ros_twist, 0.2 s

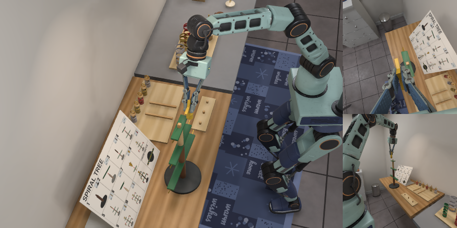R 553 326 1276, 13 40 -91, 95 -33 0, 9. Base. Camera 540 1231 2435, 5 -60 -80, -100 -2 -5

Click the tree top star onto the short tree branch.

twist: {linear: {x: 0.010, y: 0.029, z: -0.004}, angular: {x: 0.00, y: 0.00, z: 0.00}}
gripper: {position: 0.000}
cmd_vel: {linear: {x: 0.000, y: 0.000}, angular: {z: 0.00}}
